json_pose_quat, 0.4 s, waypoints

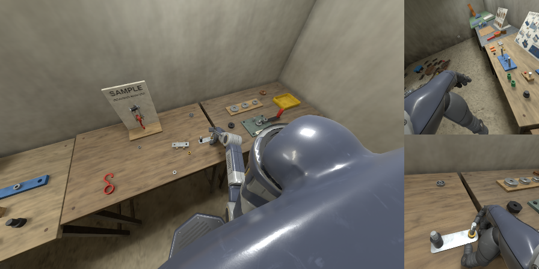R 454 -382 823, 39 31 -87, 62 -78 0, 29, tips 16 17 107, 17 77 107, 6 44 73, -10 40 65, -22 40 58. L 341 480 1214, 25 8 -97, -3 -100 -9, 96, tips 15 12 123, 21 -106 124, 4 -106 125, -13 -107 122, -28 -104 102. Base. Head -36 53. Camera 92 -43 1507, 49 -36 -80, -59 -81 0
{"right": {"position": [0.454, -0.382, 0.823], "rotation": [0.083, -0.913, -0.319, -0.242], "gripper": 0.029, "thumb": [0.016, 0.017, 0.107], "index": [0.017, 0.077, 0.107], "middle": [0.006, 0.044, 0.073], "ring": [-0.010, 0.040, 0.065], "little": [-0.022, 0.040, 0.058]}, "left": {"position": [0.341, 0.480, 1.214], "rotation": [0.042, -0.991, 0.018, -0.125], "gripper": 0.096, "thumb": [0.015, 0.012, 0.123], "index": [0.021, -0.106, 0.124], "middle": [0.004, -0.106, 0.125], "ring": [-0.013, -0.107, 0.122], "little": [-0.028, -0.104, 0.102]}, "base": [0.000, 0.000, 0.000], "head": [-0.635, 0.920]}

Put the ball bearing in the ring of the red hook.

{"right": {"position": [0.459, -0.382, 0.857], "thumb": [0.016, 0.016, 0.107], "index": [0.016, 0.077, 0.107], "middle": [0.006, 0.043, 0.074], "ring": [-0.010, 0.040, 0.066], "little": [-0.021, 0.039, 0.059]}}
